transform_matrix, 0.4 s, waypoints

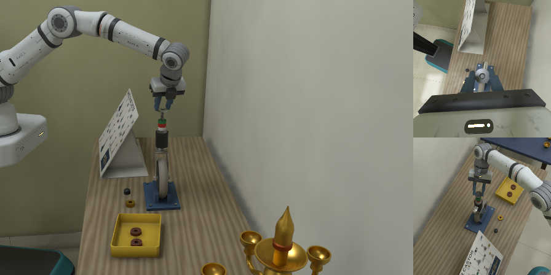R 674 -5 349, -24 43 -87, 86 50 1, 32. Camera 893 -1371 767, -4 93 -36, 100 7 6
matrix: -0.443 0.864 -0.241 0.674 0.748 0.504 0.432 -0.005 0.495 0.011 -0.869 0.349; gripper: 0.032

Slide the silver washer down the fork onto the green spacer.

matrix: -0.443 0.863 -0.241 0.675 0.748 0.504 0.432 -0.005 0.495 0.011 -0.869 0.316; gripper: 0.000
